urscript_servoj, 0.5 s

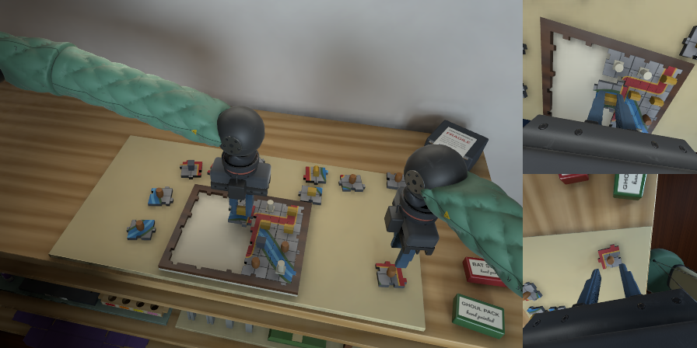R joints 124 81 -116 126 -82 92 -58, 574 -457 96, 0 0 -100, -98 -21 0, 34. L joints 105 17 -99 111 -79 81 -82, 609 -136 75, 0 0 -100, 10 -99 0, 19. Torso joints 502. Camera 77 -316 733, 69 18 -70, 27 -96 2
servoj([2.1570, 1.4084, -2.0325, 2.1932, -1.4392, 1.6105, -1.0196]) # right
rq_move(177) # right
servoj([1.8293, 0.2948, -1.7262, 1.9378, -1.3704, 1.4060, -1.4316]) # left
rq_move(211) # left
set_torso([0.502])

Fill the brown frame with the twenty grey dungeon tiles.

servoj([1.8054, 0.2854, -1.7450, 1.9378, -1.4091, 1.3907, -1.4503]) # left
rq_move(255) # left
